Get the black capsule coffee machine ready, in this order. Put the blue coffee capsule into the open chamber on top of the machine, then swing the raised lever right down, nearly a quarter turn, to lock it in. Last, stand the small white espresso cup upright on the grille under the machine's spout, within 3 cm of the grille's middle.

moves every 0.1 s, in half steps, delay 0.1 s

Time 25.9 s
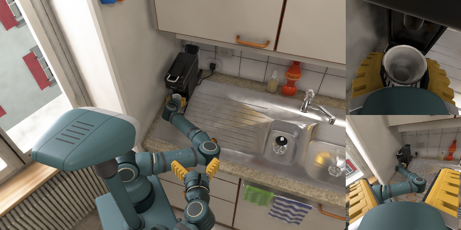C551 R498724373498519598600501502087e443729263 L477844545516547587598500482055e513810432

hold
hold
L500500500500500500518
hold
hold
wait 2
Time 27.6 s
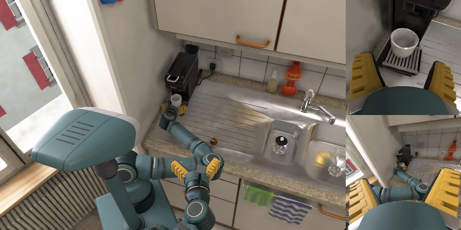C551 R498724373498519598600501502087e443729263 L474837524516547587598500482082e516807411

L497476465e502480470
L500488482
L501496494
hold
hold
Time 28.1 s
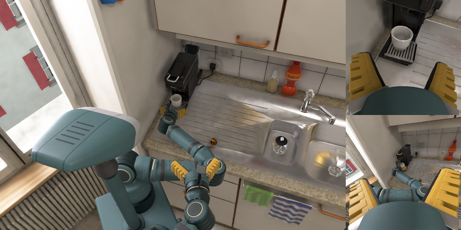C551 R498724373498519598600501502087e443729263 L474832517516547587598500482082e516804407

hold
hold
hold
hold
hold
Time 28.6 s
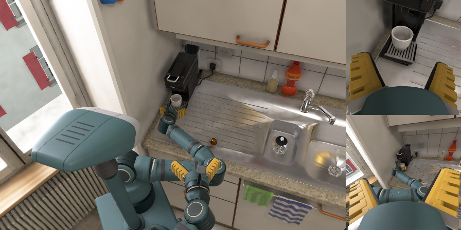C551 R498724373498519598600501502087e443729263 L473832517516547587598500482082e516804407

hold
hold
hold
hold
hold
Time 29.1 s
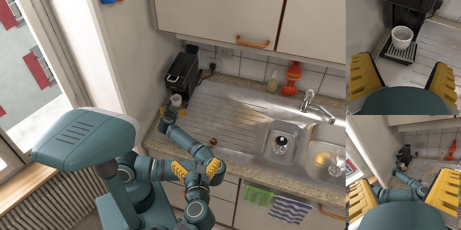C551 R498724373498519598600501502087e443729263 L473832517516547587598500482082e516804407

done
